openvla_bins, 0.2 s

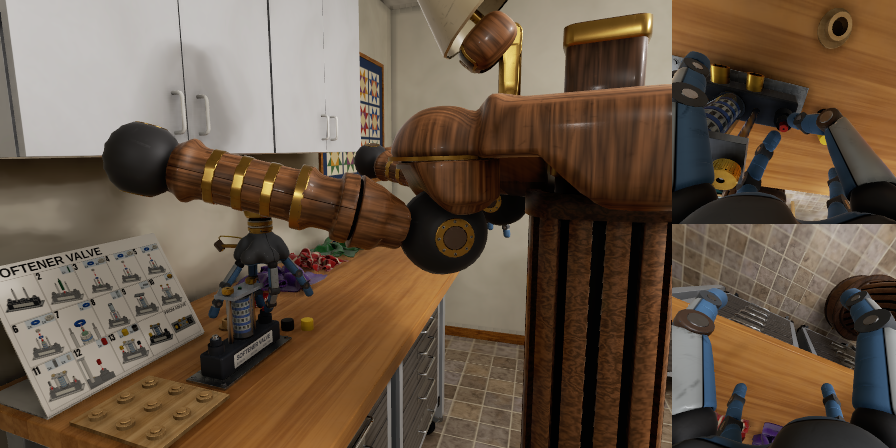R 499 21 1584, 3 99 15, -70 13 -71, 195, tips 0 -110 179, 109 0 179, 0 109 179, -109 0 179. L -177 195 1099, 3 99 15, -56 -11 82, 21, tips 0 20 179, 127 0 171, 0 -20 178, -127 0 171. Base. Camera 1411, -3 -99 -15

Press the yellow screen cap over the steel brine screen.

128 128 128 128 128 128 255 128 128 128 128 128 128 128 128 128 128 128 128 131 113 128 128 130 128 30 128 128 128 136 128 122 128 128 128 120 128 122 128 128 128
